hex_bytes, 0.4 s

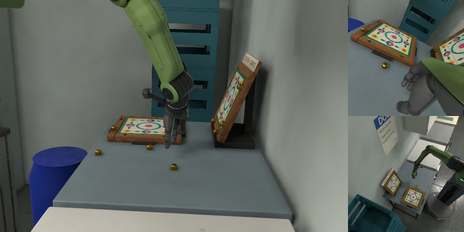R -3 374 1024, -11 99 0, 19 2 98, 33, tips 15 23 124, 24 71 126, 6 71 126, -10 40 66. Base. Camera 1283, 1 27 96, 100 -3 0

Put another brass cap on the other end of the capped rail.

7086337497E180A6FFA87800800800800800800800800800800800800800800800
